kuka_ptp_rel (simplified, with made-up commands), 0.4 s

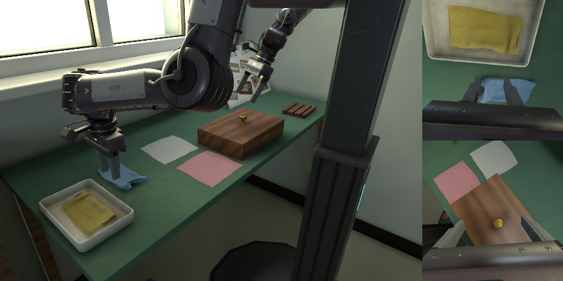R joints 11 80 -69 130 -17 -26 48, 274 -181 184, 27 38 -88, 82 -57 0, 110. L joints -4 21 6 83 -64 -66 145, 396 324 74, 4 0 -100, 100 -6 4, 43. Torso joints 890. Base. Camera -196 668 482, 53 -72 -45, -81 -59 0

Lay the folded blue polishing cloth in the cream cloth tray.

R: PTP_REL {A1 0.06, A2 0.08, A3 0.05, A4 0.13, A5 -0.11, A6 -0.03, A7 0.12}
L: PTP_REL {A1 -1.92, A2 -0.70, A3 -7.22, A4 2.66, A5 6.14, A6 -0.37, A7 1.40}
L: GRIP(35.2)
